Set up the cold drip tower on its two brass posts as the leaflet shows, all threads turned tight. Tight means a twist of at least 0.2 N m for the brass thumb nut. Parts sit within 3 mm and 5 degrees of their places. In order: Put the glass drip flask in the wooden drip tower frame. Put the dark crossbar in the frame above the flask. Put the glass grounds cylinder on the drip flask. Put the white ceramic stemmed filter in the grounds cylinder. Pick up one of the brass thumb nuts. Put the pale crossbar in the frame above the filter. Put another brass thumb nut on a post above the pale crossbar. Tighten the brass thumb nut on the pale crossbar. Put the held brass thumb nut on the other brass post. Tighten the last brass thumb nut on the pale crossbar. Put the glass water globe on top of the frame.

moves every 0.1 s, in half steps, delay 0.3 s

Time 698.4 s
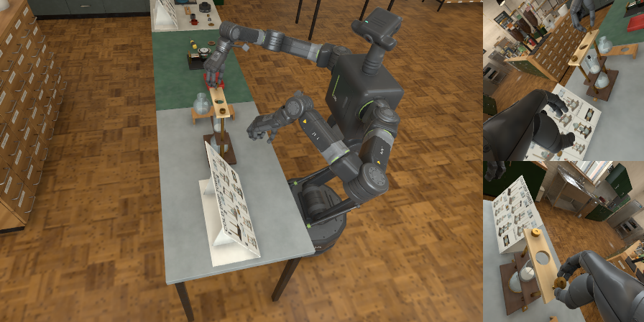C549 R480682523500600501439500421018t515530624i524563625m507564625r490543556l478542551e547663592 L532686439500600500595500469040t515481624i524426626m507426625r490460566l479461560e604660373

L509502498499500498500
hold
hold
hold
hold
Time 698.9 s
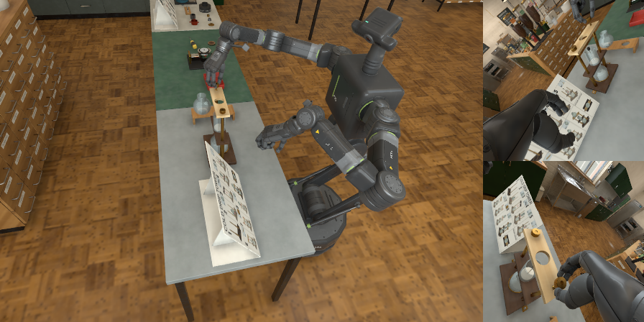C549 R480682523500600501439500421018t515530624i524563625m507564625r490543556l478542551e547663592 L537689434500600500596500471040t515481624i524426626m507426625r490460566l479461560e611662370

hold
R504498505t503511497 L503498503
R504498505
hold
L503498503
hold
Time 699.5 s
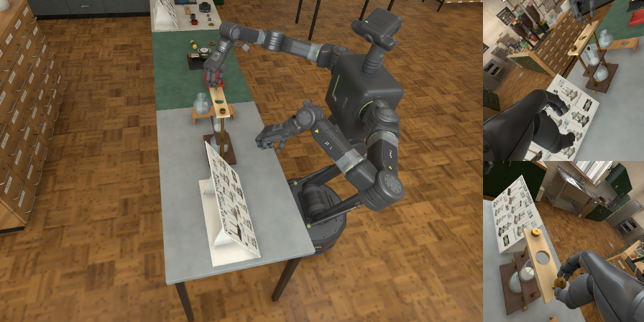C549 R481682524500600501439500421018t516530624i524563625m507564625r490543556l478542551e547663593 L537689435500600500596500471040t515481624i524426626m507426625r490460566l479461560e611662370

hold
R501500502
R503504503t500511497m499495499
R501508504
R501510504499500498500
R501510504
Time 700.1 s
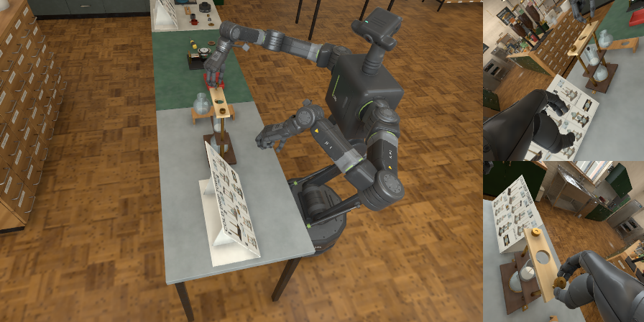C549 R481683524500600501439500421018t516530624i524563625m507564625r490543556l478542551e547663593 L537689435500600500596500471040t515481624i524426626m507426625r490460566l479461560e611662370

R503510503
R501510502
R503510500
R503508500
hold
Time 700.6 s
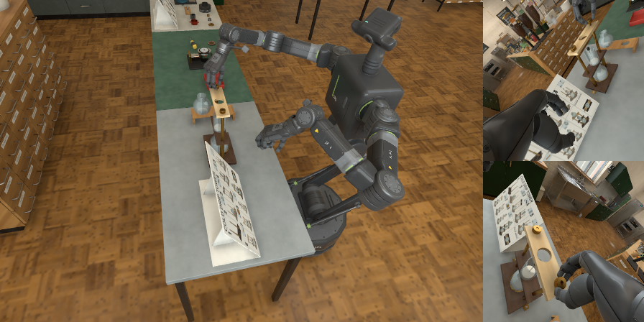C549 R480686525500600500439500421018t516530624i524563625m506564625r490543556l478542551e547665593 L537689435500600500596500471040t515481624i524426626m507426625r490460566l479461560e611662370

hold
R503502500500526500500
R503502500500552500500
R504500502500568500500
R503500503500570500500e501482504
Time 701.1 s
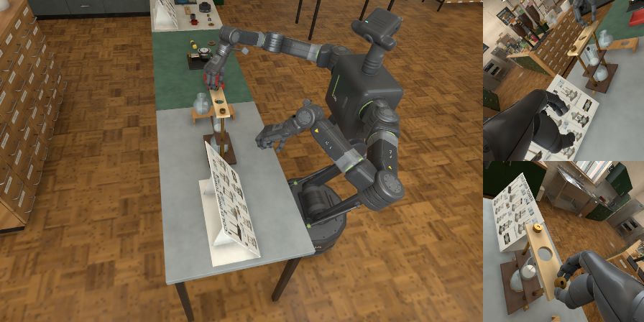C549 R480687524500600500436500423018t515530624i524563624m506564625r490543556l478542551e547665594 L537689435500600500596500471040t515481624i524426626m507426625r490460566l479461560e611662370

R503500503502570499500
R503500503502572499500
R503500503502570499500m500493497
R503500503501570502500
R503500503501570502500
